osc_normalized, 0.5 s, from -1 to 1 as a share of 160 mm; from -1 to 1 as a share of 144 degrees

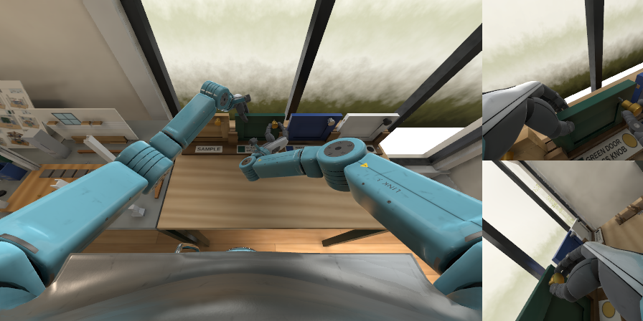R 597 -141 163, 100 0 0, 0 -100 -4, 19, tips 15 27 124, 24 61 126, 7 62 126. L 647 -19 172, 0 -42 -91, -100 0 1, 18, tips 15 -31 125, 24 -64 126, 6 -65 125. Base. Head 0 56. Camera 114 0 632, 56 0 -83, 0 -100 0

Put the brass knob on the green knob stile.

[0.000, 0.000, 0.000, 0.000, 0.000, 0.000, 0.90, 0.000, 0.000, 0.000, 0.000, 0.000, 0.000, 0.000, 0.000, 0.000, 0.000, 0.000, 0.000, 0.000, 0.000, 0.000, 1.00, 0.012, -0.106, -0.035, -0.010, 0.053, -0.015, -0.006, 0.037, -0.016, 0.000, 0.000, 0.000, 0.000, 0.000]
